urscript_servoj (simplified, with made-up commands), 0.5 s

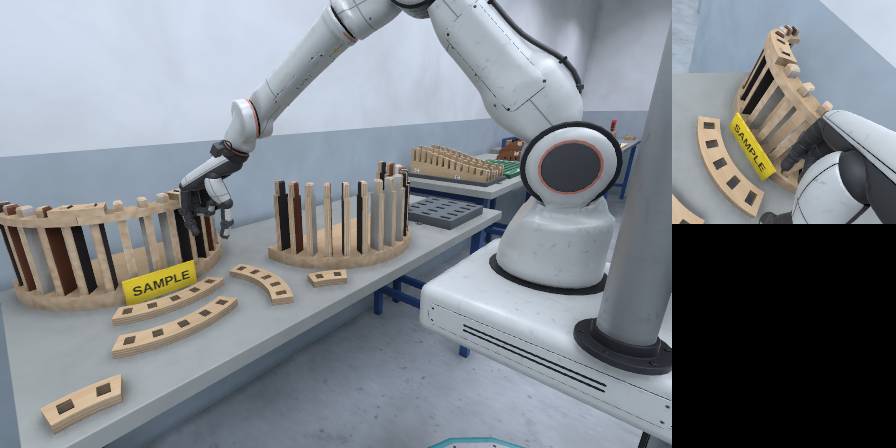R joints -19 34 92 13 21 -29, 723 270 128, -1 1 -100, 89 46 0, 40, tips 21 24 177, 22 109 178, 8 61 105, -14 57 94, -31 56 84. Torso joints 531. Base. Camera -71 610 402, 68 -66 -31, -70 -71 -2
servoj([-0.3247, 0.5886, 1.6049, 0.2255, 0.3745, -0.5137])
rq_move(180)
set_thumb([0.021, 0.024, 0.177])
set_index([0.022, 0.109, 0.178])
set_middle([0.008, 0.061, 0.105])
set_ring([-0.014, 0.057, 0.094])
set_little([-0.031, 0.056, 0.084])
set_torso([0.531])
set_base([0.000, 0.000, 0.0000])

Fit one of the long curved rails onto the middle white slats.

servoj([-0.4403, 0.6892, 1.5679, -0.4787, 0.3060, 0.4479])
set_thumb([0.021, 0.024, 0.176])
set_little([-0.030, 0.056, 0.084])
set_base([0.000, 0.000, 0.0005])
